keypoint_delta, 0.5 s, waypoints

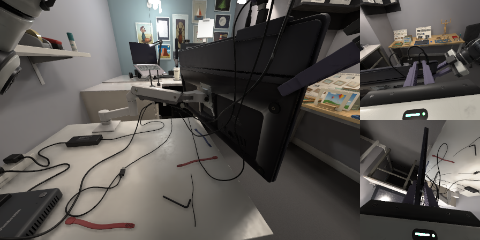R 247 49 269, -12 66 74, -93 18 -31, 24. L 148 -122 301, 88 37 28, 31 -1 -95, 17. Base. Head 7 26. Camera 400, 0 44 90, 100 0 0

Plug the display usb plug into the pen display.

R500500500478503493522495508 L546502517496495517506494485 B500500500
